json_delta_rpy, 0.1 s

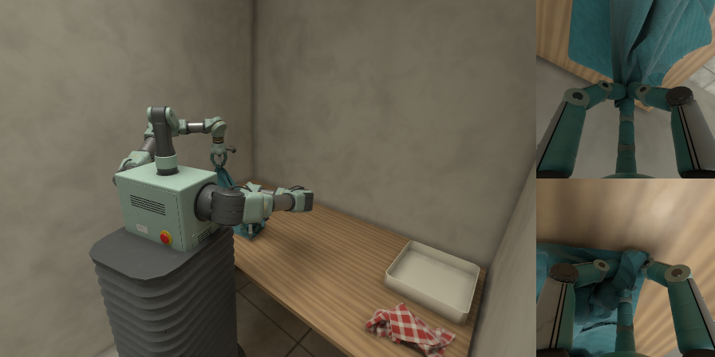R 430 -67 812, 0 0 -100, -88 48 0, 6, tips 0 -15 142, 8 3 140, -9 4 140. L 569 208 1089, 14 11 -98, -74 -64 -18, 2, tips 0 11 144, 7 -5 142, -7 -3 143. Base. Camera -515 -616 1531, 84 40 -36, 44 -90 2

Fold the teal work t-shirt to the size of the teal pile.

{"right": {"grip": 0.15, "thumb": {"thumb_x": 0.0, "thumb_y": -5.5, "thumb_z": 2.0}, "index": {"index_x": 7.4, "index_y": 5.3, "index_z": 3.2}, "middle": {"middle_x": -7.2, "middle_y": 4.2, "middle_z": 3.1}}, "left": {"grip": 0.11}}
